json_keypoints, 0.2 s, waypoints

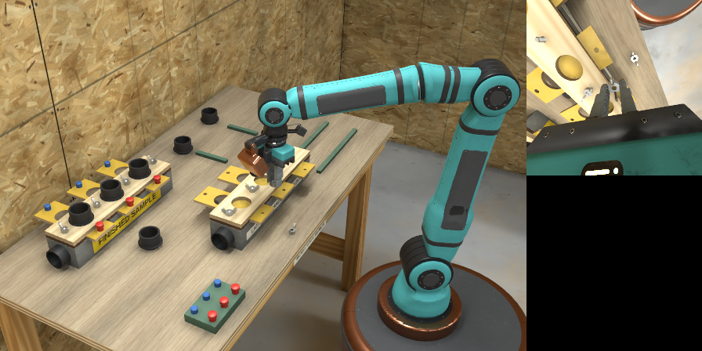R 477 198 151, -1 1 -100, -93 37 2, 19. Base. Camera -120 1549 1157, 35 -75 -56, -91 -42 -1
{"arm": {"points": [478.1, 197.2, 271.4, 494.6, 191.2, 151.1, 458.6, 205.8, 151.7]}, "base": [0.0, 0.0, 0.000]}

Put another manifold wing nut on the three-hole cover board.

{"arm": {"points": [505.7, 137.8, 272.1, 514.0, 134.5, 152.0, 495.5, 142.1, 152.2]}, "base": [0.2, 0.1, 0.000]}
